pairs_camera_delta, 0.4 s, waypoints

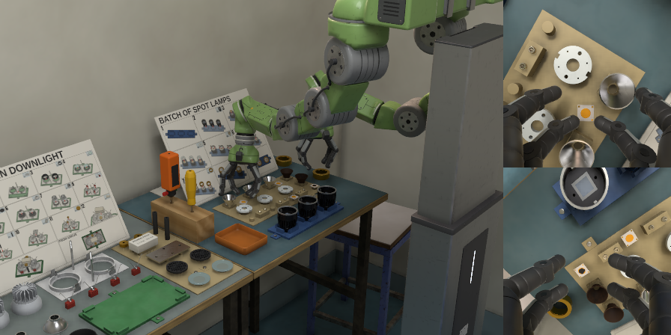R 204 -15 2276, 0 92 39, -97 9 -23, 46, tips 18 -31 146, 18 31 146, -18 31 146, -18 -31 146. L -30 76 2236, -6 99 15, -98 -9 20, 80, tips 18 61 149, 18 -36 146, -18 -16 146, -18 16 146. Base. Camera 995, 0 -92 -39

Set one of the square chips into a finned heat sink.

R: position x=+0 y=+0 z=+0 grip=+1 thumb thumb_x=+0 thumb_y=+0 thumb_z=+0 index index_x=+0 index_y=+0 index_z=+0 middle middle_x=+0 middle_y=+0 middle_z=+0 ring ring_x=+0 ring_y=+0 ring_z=+0 | L: position x=+0 y=+0 z=+0 grip=+14 thumb thumb_x=+0 thumb_y=+14 thumb_z=-2 index index_x=+0 index_y=+0 index_z=+0 middle middle_x=+0 middle_y=+0 middle_z=+0 ring ring_x=+0 ring_y=+0 ring_z=+0
